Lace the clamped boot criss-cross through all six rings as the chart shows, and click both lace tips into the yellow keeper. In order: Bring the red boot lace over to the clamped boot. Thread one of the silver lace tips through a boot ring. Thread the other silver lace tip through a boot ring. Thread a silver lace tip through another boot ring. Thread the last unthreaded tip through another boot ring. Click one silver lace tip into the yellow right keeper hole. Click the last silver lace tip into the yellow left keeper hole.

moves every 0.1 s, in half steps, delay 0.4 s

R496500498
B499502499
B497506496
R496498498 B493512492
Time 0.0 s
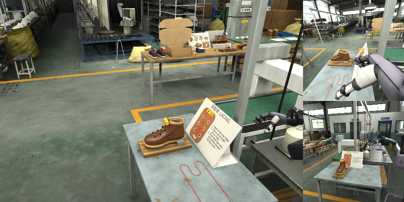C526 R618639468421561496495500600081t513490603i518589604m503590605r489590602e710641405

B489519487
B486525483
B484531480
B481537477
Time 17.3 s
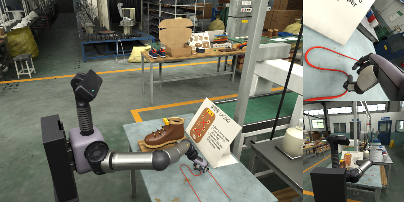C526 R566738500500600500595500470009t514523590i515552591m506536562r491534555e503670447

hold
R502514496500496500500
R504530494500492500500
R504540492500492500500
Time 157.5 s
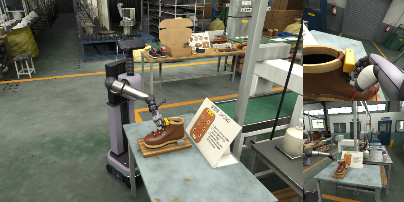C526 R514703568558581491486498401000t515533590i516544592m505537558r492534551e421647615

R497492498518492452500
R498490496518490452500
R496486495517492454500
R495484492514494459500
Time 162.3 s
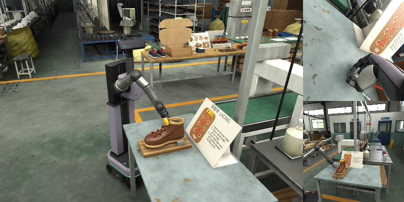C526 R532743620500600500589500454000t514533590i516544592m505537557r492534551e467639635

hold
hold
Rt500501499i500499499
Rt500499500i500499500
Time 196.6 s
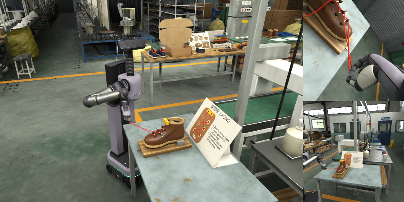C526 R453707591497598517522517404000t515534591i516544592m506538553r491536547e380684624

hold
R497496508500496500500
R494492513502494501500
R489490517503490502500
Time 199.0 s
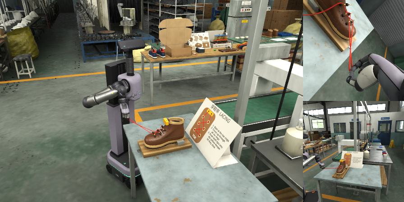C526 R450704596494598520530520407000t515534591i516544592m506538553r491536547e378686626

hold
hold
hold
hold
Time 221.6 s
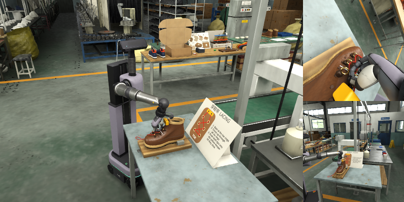C526 R508708565534591526414541470000t514535591i516543592m505537557r492535551e459663613

R498494503t501503498m500500501r500500501
Ri501498498
Rm500500502r500500502
Rm500500501r500500501
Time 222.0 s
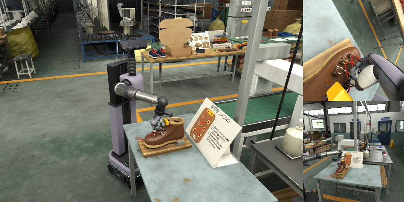C526 R507706565534591526414541470000t514535591i516543592m505537556r492535550e457661613

hold
Rt501500499i500500499m500500501r500499501
Rt500495499i499504500m500500503r500499503
Rt500492499i499508500m500500504r500499504
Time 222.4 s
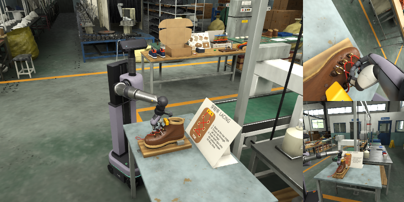C526 R507706565534591526414541470000t514535591i517544592m505537558r492535551e457661613

Rt500493500
Ri499504500m500500502
hold
hold
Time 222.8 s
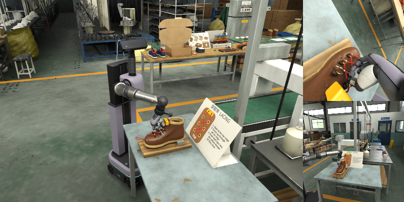C526 R507706565534591526414541470000t514532590i516547592m505536560r492534554e457661613

R504504500507494497500
R508512498514488497500t500501500
R511518497516484496500
R510518499515484495500
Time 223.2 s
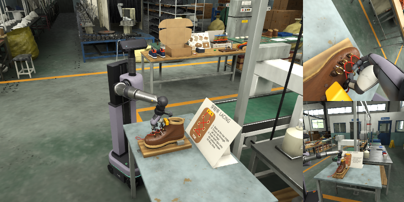C526 R507706565534591526414541470004t514527590i515551592m505536562r492534555e457661613

R507516504
R506512506
R503508507i500499500
hold
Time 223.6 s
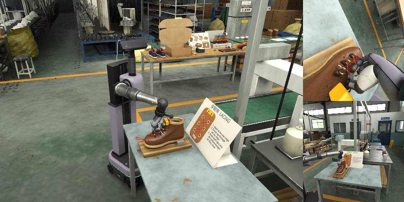C526 R508708564533587535417545467003t514528590i515551592m505536562r492534555e464666615

hold
hold
hold
Rt500503500i500496500
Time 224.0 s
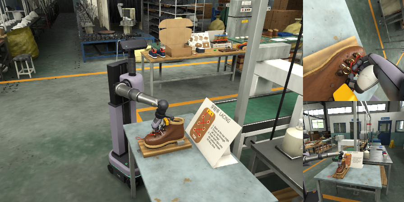C526 R509710565534586538418547466003t514528590i515551592m505536562r492534555e464667615

Rt500504500i501495500
Rt500504500i501495500
Rt500504500i500495500
Ri500495499
Rt500503500i500495499
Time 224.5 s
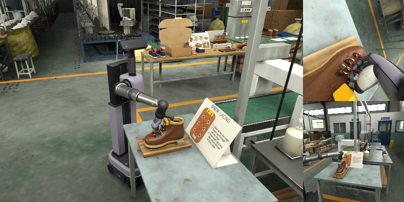C526 R509710565534586538418547466001t514529590i515549592m505536562r492534555e464667615

Rt500504499i501495498
Rt500505499i501495498
Rt501502498i501497498
Rt501503498i501496498m500500498r500500498
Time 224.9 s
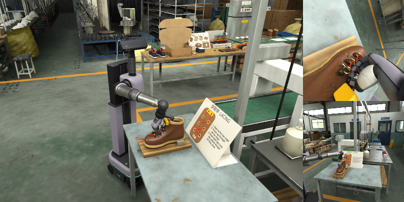C526 R509710565534586538418547466000t514532591i516545592m505536562r492534555e464667615

Ri501496497m500500497
Rr500500497
Rm500500497
Rr500500498
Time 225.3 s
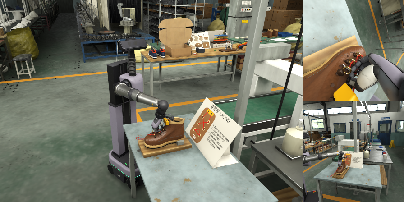C526 R509710565534586538418547466000t514532591i516545593m505536562r492534555e464667615

Rr500501498
hold
hold
R498492503
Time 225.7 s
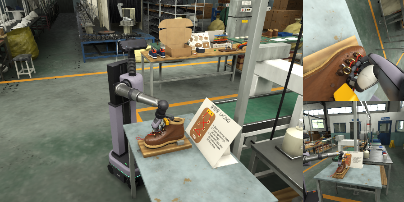C526 R509710565534586538418547466000t515532591i516544592m505536558r492534552e464667615

R495486504
R493482503
R491480504
R491480504
R491482504
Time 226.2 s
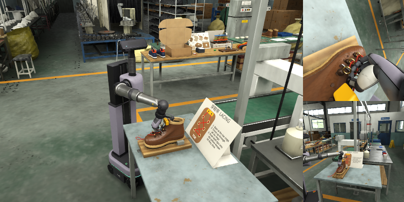C526 R509709565534586538418547466000t515532591i516544592m505536558r492535551e464666615

R495486504
hold
R498494503
hold
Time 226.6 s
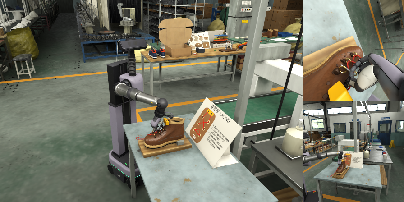C526 R507707565533586538418547466000t515532591i516544592m505536558r492535551e462664614

hold
hold
R493482503
R487468502498498499500
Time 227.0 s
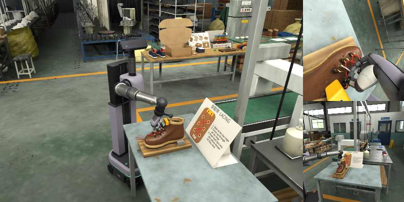C526 R507706565534586538418547466000t515532591i516544592m505536558r492535551e461664614

R487456502488488500500
R493454503473476498500
R500456507458464496500e414448487
R506460509445454495500e404450488
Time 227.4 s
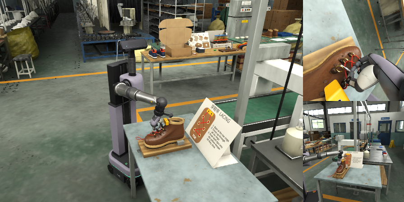C526 R506704565534586538418547466000t515532591i516544592m505536558r492535551e460662614

R510462511439446493500
R514462511434444493500
R515464514434442493500
R515466514437442492500t500504498i500496498
